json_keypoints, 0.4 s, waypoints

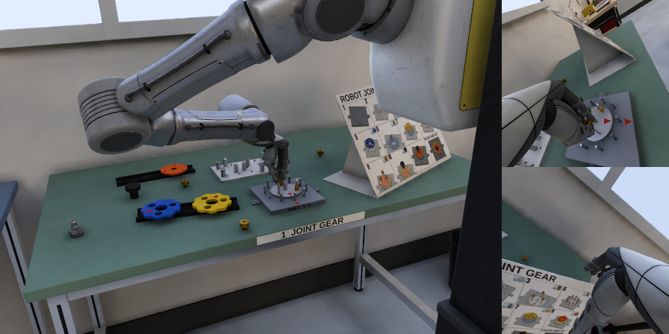R 559 -358 354, 0 0 -100, 100 0 0, 104, tips 9 -10 133, 25 112 135, 7 113 135, -11 113 131. L 484 152 78, 4 -6 -100, -50 86 -7, 0, tips 17 -42 134, 27 -61 136, 7 -55 135, -11 -47 60. Base. Camera -458 552 514, 88 -30 -37, -35 -94 -5
{"right": {"points": [559.5, -358.5, 473.7, 497.4, -358.5, 353.8, 621.1, -358.5, 353.6], "thumb": [8.8, -10.0, 133.1], "index": [24.9, 112.3, 134.9], "middle": [6.5, 112.7, 135.3], "ring": [-11.4, 113.1, 131.3]}, "left": {"points": [479.2, 159.5, 197.7, 478.5, 160.6, 77.3, 488.5, 143.3, 78.7], "thumb": [17.2, -42.4, 133.9], "index": [26.8, -61.4, 135.9], "middle": [6.8, -55.1, 134.7], "ring": [-10.8, -46.8, 60.3]}, "base": [0.0, 0.0, 0.000]}

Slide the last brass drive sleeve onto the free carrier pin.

{"right": {"points": [559.4, -358.3, 473.7, 497.3, -358.4, 353.8, 621.0, -358.5, 353.6], "thumb": [8.8, -9.9, 133.1], "index": [24.9, 112.2, 134.9], "ring": [-11.4, 113.1, 131.4]}, "left": {"points": [480.2, 158.9, 181.1, 479.4, 159.9, 60.7, 489.4, 142.7, 62.2], "thumb": [15.3, -51.1, 131.9], "index": [24.3, -52.0, 132.7], "middle": [7.1, -56.1, 135.2], "ring": [-10.8, -46.9, 60.3]}, "base": [0.1, 0.3, 0.000]}
